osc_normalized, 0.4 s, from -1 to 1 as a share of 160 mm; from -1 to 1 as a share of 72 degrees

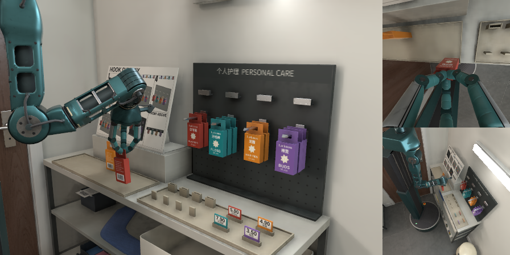R 277 152 151, -10 21 -97, 3 -98 -21, 0, tips 0 -6 153, 7 4 152, -10 6 153. Base. Camera 265 -838 427, 22 95 -21, 97 -23 0

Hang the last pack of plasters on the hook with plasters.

[0.096, -0.011, 0.012, -0.069, -0.228, 0.226, 1.00, 0.000, 0.000, 0.000, 0.000, 0.000, 0.000, 0.000, 0.000, 0.000, 0.000, 0.000, 0.000]
